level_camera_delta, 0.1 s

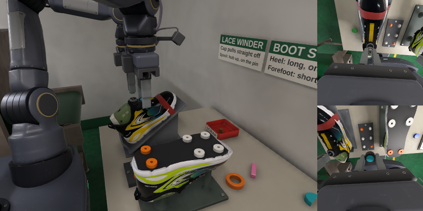R -40 188 433, 0 100 0, 33 0 -94, 31. L -93 209 583, 0 100 0, 33 0 -94, 12. Base. Camera 1247, -1 43 90, 100 2 0

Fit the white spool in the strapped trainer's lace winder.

R500500500500500500469 L499514500500500500497 B500500500
